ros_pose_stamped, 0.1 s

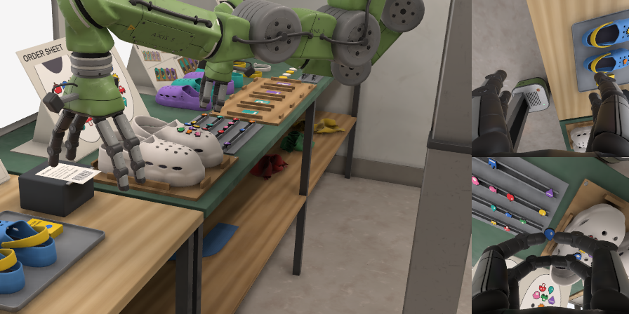R 498 -123 117, 25 -7 -97, -40 90 -17, 9, tips 18 -13 131, 18 12 131, -18 7 128, -18 -5 127. L 414 594 227, 0 0 -100, 97 -26 0, 126, tips 18 74 147, 18 -74 147, -18 -74 147, -18 74 147. Base. Camera -87 1448 626, 28 -89 -36, -95 -32 4
right_pose: {position: {x: 0.4976, y: -0.1231, z: 0.1166}, orientation: {x: -0.214, y: 0.968, z: -0.060, w: 0.116}}
right_gripper: {position: 0.0093}
right_thumb: {thumb_x: 0.0181, thumb_y: -0.0131, thumb_z: 0.1312}
right_index: {index_x: 0.0184, index_y: 0.0122, index_z: 0.1312}
right_middle: {middle_x: -0.0184, middle_y: 0.0066, middle_z: 0.1278}
right_ring: {ring_x: -0.0184, ring_y: -0.0052, ring_z: 0.1273}
left_pose: {position: {x: 0.4141, y: 0.5937, z: 0.2272}, orientation: {x: 0.794, y: 0.608, z: -0.002, w: 0.002}}
left_gripper: {position: 0.1261}
left_thumb: {thumb_x: 0.0184, thumb_y: 0.0740, thumb_z: 0.1466}
left_index: {index_x: 0.0184, index_y: -0.0741, index_z: 0.1465}
left_middle: {middle_x: -0.0184, middle_y: -0.0741, middle_z: 0.1465}
left_ring: {ring_x: -0.0184, ring_y: 0.0741, ring_z: 0.1465}
base: {forward: 0.0000, left: 0.0000, turn_left: 0.000}

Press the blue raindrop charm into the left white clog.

right_pose: {position: {x: 0.4869, y: -0.0896, z: 0.1243}, orientation: {x: -0.286, y: 0.945, z: -0.077, w: 0.137}}
right_gripper: {position: 0.0000}
right_thumb: {thumb_x: 0.0189, thumb_y: -0.0044, thumb_z: 0.1254}
right_index: {index_x: 0.0184, index_y: 0.0012, index_z: 0.1251}
right_middle: {middle_x: -0.0184, middle_y: 0.0026, middle_z: 0.1258}
right_ring: {ring_x: -0.0184, ring_y: -0.0007, ring_z: 0.1242}
left_pose: {position: {x: 0.4139, y: 0.5936, z: 0.2273}, orientation: {x: 0.794, y: 0.608, z: -0.002, w: 0.002}}
base: {forward: -0.0001, left: -0.0001, turn_left: 0.000}
